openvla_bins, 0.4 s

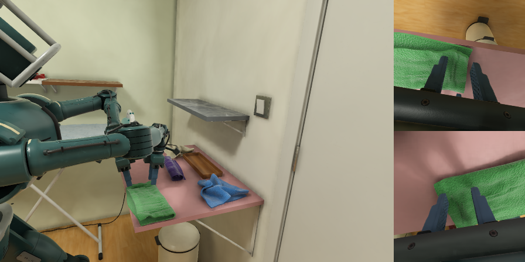R -187 202 934, -17 97 20, 41 25 -88, 37. L -277 202 906, 14 93 34, -34 -27 90, 37. Base. Camera 490, 7 -96 -26

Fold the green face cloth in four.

126 129 133 127 128 129 85 130 130 127 126 117 123 85 128 128 128
